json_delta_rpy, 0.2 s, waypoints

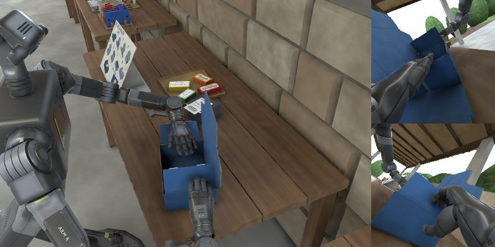R 453 -175 95, 13 86 -50, 7 49 87, 60, tips 15 9 124, 21 83 125, 4 85 125, -13 85 122, -28 87 109. L 446 114 16, -13 -52 -84, -10 85 -51, 28, tips 57 -104 73, 26 -141 101, 4 -153 102, -18 -145 97, -41 -123 83. Base. Camera 322 -920 973, 13 78 -61, 98 -20 -6

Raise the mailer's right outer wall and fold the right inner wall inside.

{"right": {"position": {"x": 0.7, "y": 29.1, "z": 3.3}, "rotation": {"roll": -8.5, "pitch": 1.4, "yaw": 3.6}, "grip": 0.63, "thumb": {"thumb_x": -0.1, "thumb_y": -0.4, "thumb_z": -0.1}, "index": {"index_x": 0.2, "index_y": 1.9, "index_z": 0.6}, "middle": {"middle_x": 0.0, "middle_y": 0.9, "middle_z": 0.0}, "ring": {"ring_x": 0.6, "ring_y": -0.5, "ring_z": -0.3}, "little": {"little_x": 0.1, "little_y": 0.1, "little_z": 0.0}}, "left": {"position": {"x": -2.0, "y": 0.0, "z": -6.0}, "rotation": {"roll": 0.2, "pitch": 0.4, "yaw": 0.2}, "grip": 0.31, "thumb": {"thumb_x": 1.4, "thumb_y": 1.3, "thumb_z": 1.2}, "index": {"index_x": 0.3, "index_y": -2.5, "index_z": -3.5}, "middle": {"middle_x": 0.3, "middle_y": 0.3, "middle_z": 1.1}, "ring": {"ring_x": -0.1, "ring_y": -0.1, "ring_z": -0.2}, "little": {"little_x": 0.0, "little_y": 1.4, "little_z": 2.0}}, "base": {"forward": -0.1, "left": 0.2, "turn_left": 0.1}}
